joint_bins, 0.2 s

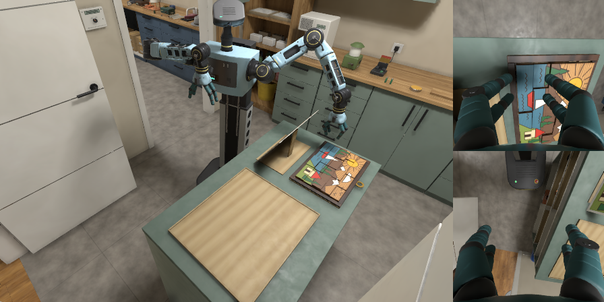R joints 111 14 -82 101 113 -98 1, 348 28 1169, 0 0 -100, 0 100 0, 112, tips 19 -66 131, 19 66 131, -19 66 131, -19 -66 131. L joints 34 143 -100 105 -46 35 13, 39 660 974, 3 13 -99, 25 96 13, 49, tips 19 32 131, 19 -33 131, -19 -33 131, -19 33 131. Torso joints 747. Base. Camera 1272 631 1787, -67 -34 -66, -46 89 2

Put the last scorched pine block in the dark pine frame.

128 128 128 127 128 128 128 255 128 128 128 128 128 128 128 128 128 128 128 128 140 130 122 98 135 164 102 112 128 128 128 128 128 128 128 128 128 128 128 128 127 128 128 128
